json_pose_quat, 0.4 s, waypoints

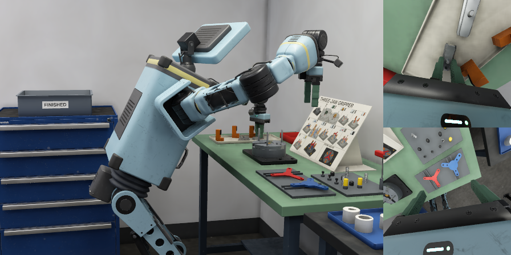R 462 -401 309, 1 0 -100, -27 -96 0, 110. L 624 464 26, -1 0 -100, -37 93 0, 18. Base. Camera -326 -1887 487, 23 96 -17, 97 -24 1
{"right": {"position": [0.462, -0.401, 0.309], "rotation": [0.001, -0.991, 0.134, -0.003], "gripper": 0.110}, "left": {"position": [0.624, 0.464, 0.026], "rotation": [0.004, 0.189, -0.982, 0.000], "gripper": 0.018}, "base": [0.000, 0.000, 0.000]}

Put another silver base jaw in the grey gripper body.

{"left": {"position": [0.624, 0.465, 0.075], "rotation": [0.003, 0.189, -0.982, 0.000], "gripper": 0.009}}
